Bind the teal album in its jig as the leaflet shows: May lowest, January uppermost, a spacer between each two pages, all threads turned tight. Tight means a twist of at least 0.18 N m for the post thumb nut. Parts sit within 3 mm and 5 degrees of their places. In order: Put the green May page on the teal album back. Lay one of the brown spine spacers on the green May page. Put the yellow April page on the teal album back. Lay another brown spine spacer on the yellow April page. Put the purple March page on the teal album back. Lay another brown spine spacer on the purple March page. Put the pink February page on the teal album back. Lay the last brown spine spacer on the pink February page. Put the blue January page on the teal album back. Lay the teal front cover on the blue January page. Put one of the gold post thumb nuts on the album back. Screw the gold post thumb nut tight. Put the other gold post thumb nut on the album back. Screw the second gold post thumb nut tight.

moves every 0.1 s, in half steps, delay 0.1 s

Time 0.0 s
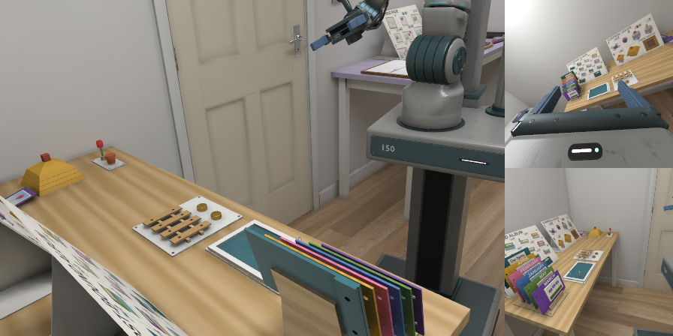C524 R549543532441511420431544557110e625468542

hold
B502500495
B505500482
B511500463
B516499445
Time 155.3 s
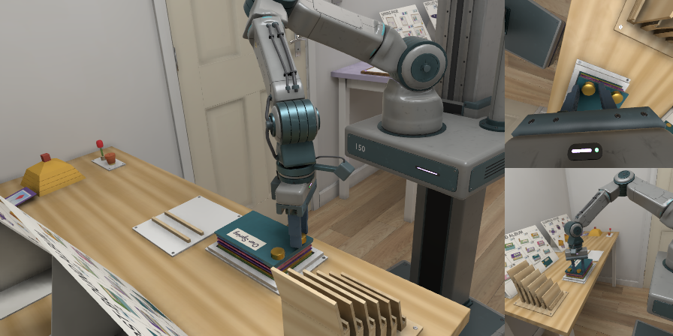C524 R513619422499600501486501401036e509516497

R500500500502388501500
R500500500500388500500
R500502500500388500500
R499500502503388499500
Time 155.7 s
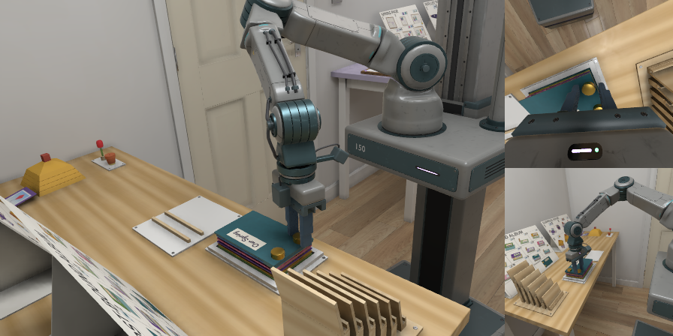C524 R513619421499600500553501415036e507521499

R500500500502386501500
R502500501500386500500
R500500500500388500500
R499500502502388501500
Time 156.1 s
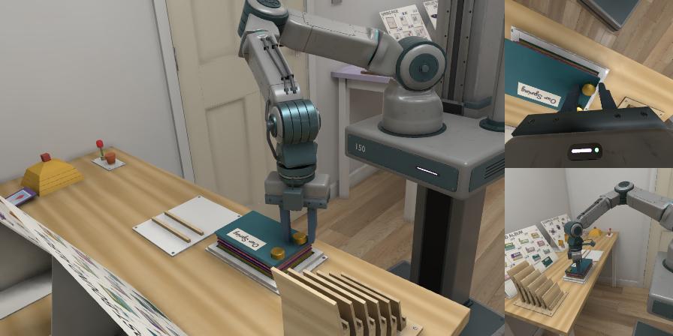C524 R513619422499600500599501490036e504527502

R500500500502388501500
R500500500500386500500e501500498
R500500500501386498500
R500500500502388501500
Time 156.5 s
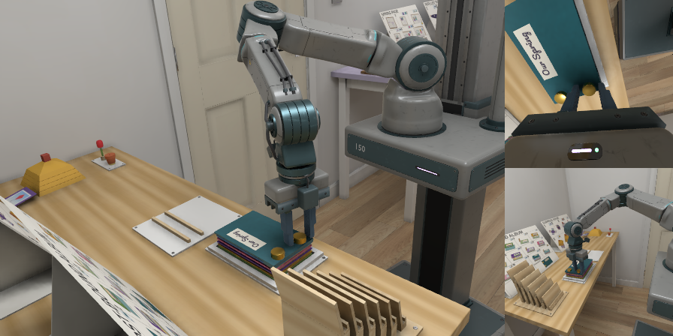C524 R513619422499600501576500565036e504528502

R500500500500388500500e501500498
R500500500500388500500e504486499
R502498501500386500500
R500500500502386501500
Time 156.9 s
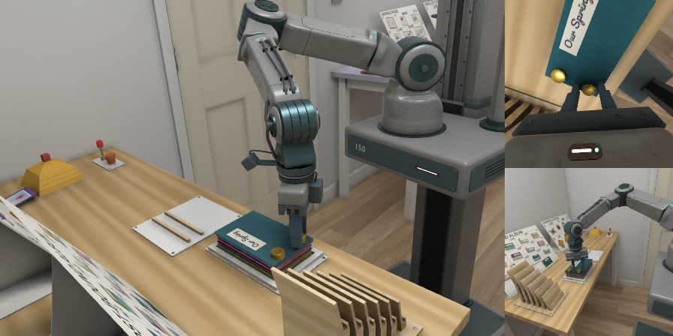C524 R513619422499600501506499600036e504528502

R500500500500388500500e501498496
R500500500500388500500e503490497
R500500500500388500500
R499502502501394498500
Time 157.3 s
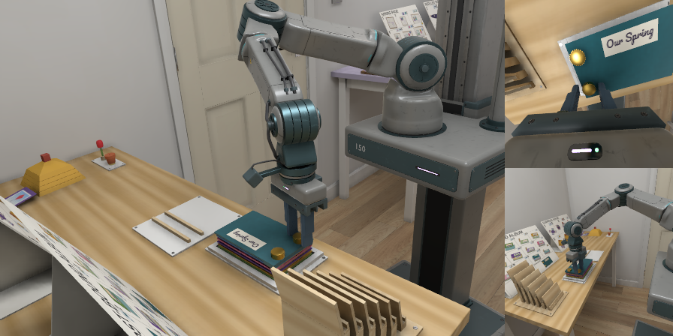C524 R513619422499600501432499574036e503529502

R500500500501432498500
R501498498500472500500
hold
hold
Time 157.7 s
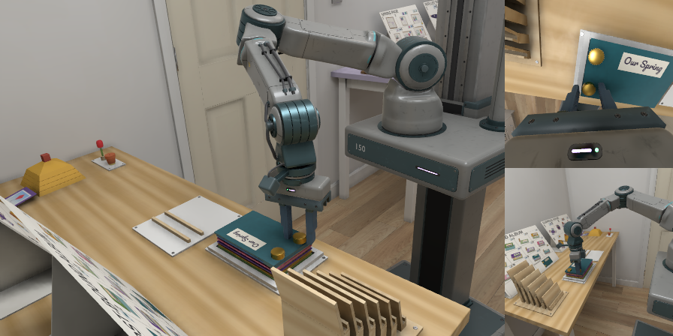C524 R513619421499600501413499549036e503531503

R499500502500502500464
hold
hold
R500500500
R500500500500506500500
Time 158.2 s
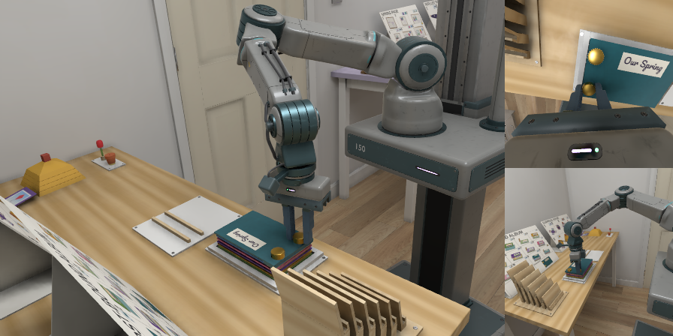C524 R513619422499600501413499550024e503531503

R500500500500544500500
R500500500500586500500
R500500500499608502500
R500500500499612502500
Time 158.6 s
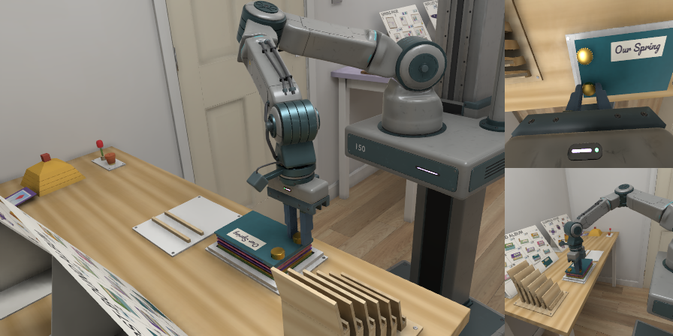C524 R513619422499600501448499585024e504527502

R500500500500614500500
R500500500500614500500
R500500500500612500500
R501500498499612502500
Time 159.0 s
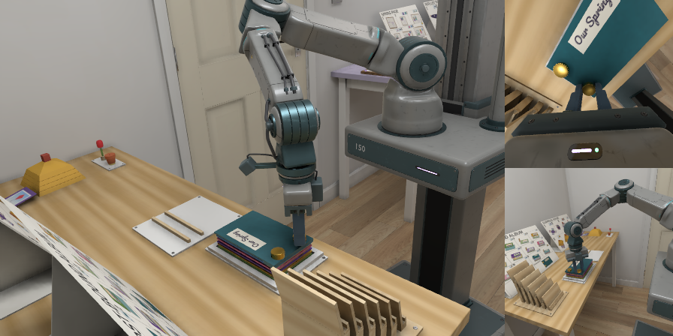C524 R513619422499600501526499597024e506522500

R501500498499612502500
R501500498497614501500
R501500498498614499500
R501500498498612499500
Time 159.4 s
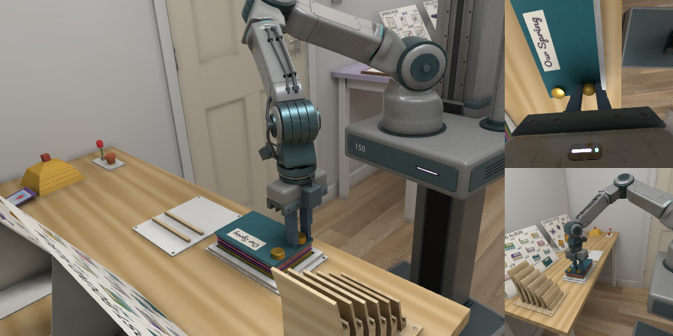C524 R513619422499600501588500548024e509516497

R501500498500612500500
R499500497500614500500
R499500497497614501500e509486492
R499500497497612501500e503496499
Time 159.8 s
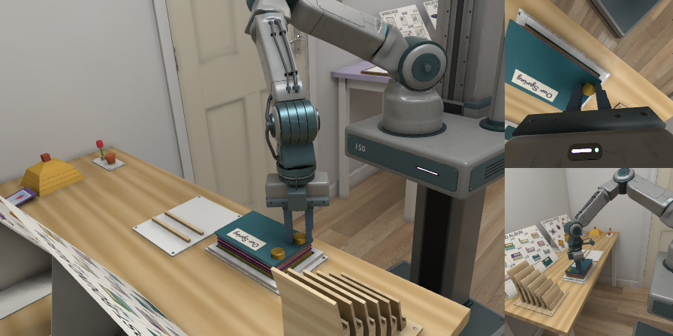C524 R513619422499600501598501480024e511512494

R499500497497612501500e499502502
R499500497498612499500e501500498
R499500497498614499500e499502502
R499500497498614499500e500500500
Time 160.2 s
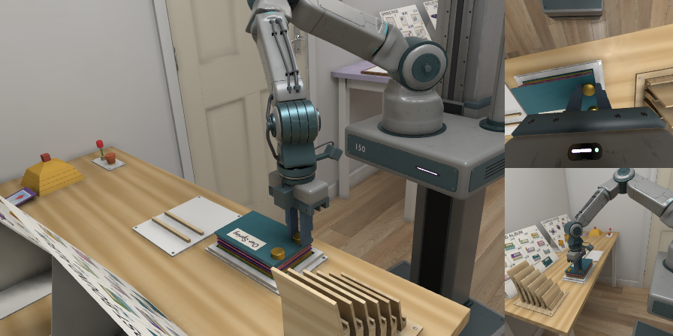C524 R513619422499600501554502416024e512512494

R501500498498612499500e497504503
R499500497497612501500e499500502
R501500498497614501500e499502502
R499500497497614501500e500500500
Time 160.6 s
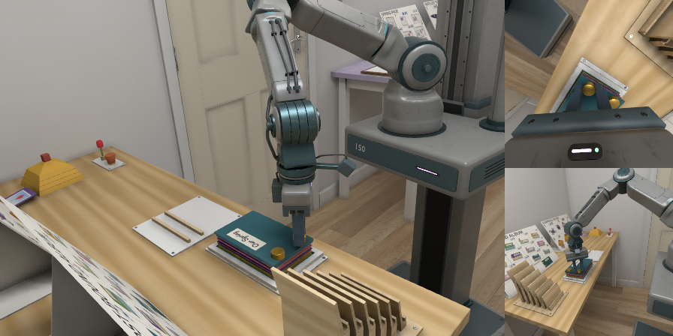C524 R513619422499600501476501403024e512512494

R499500497498612499500
R499500497497604501500
R499500497497568501500
R499500497499528502500
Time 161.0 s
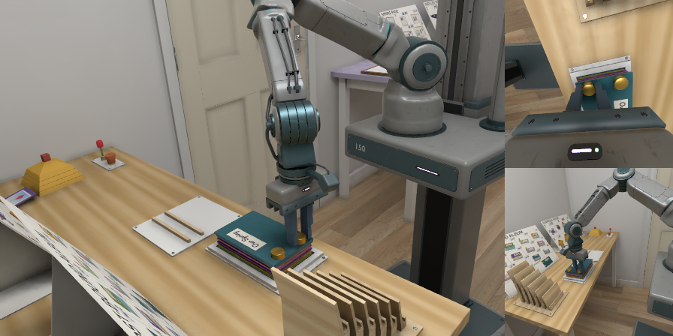C524 R513619422499600501415500448024e514509492

hold
hold
R500500500500500500500
hold
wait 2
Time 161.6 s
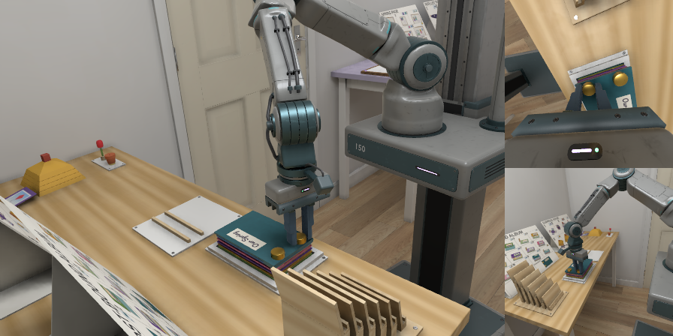C524 R513619422499600501413500451024e514508492

R500500500500500500512
hold
R500500500500496500500
R500500500500462500500
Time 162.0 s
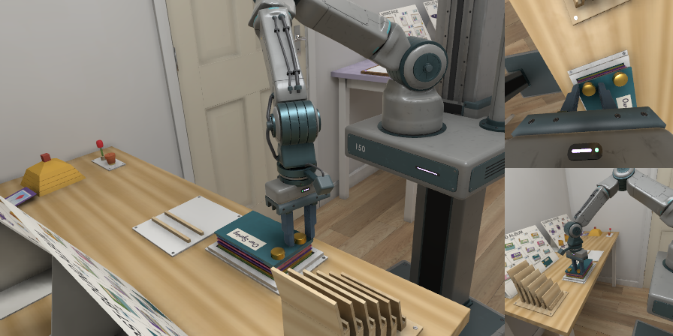C524 R513619422499600501413500451036e514508492

R500500500500418500500
R500502500500392500500
R500500500500384500500
R500500500500384500500
